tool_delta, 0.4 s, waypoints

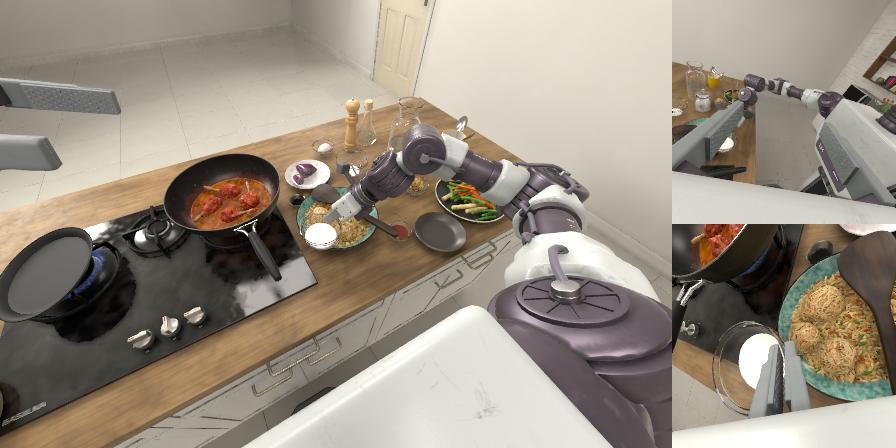R -22 513 433, -59 80 15, 54 24 81, 5. L -225 113 204, 96 19 20, 22 -14 -96, 104. Camera 1493, 0 77 63, 100 0 0

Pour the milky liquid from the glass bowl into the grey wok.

R595551502488505517495 L500500500500500500500
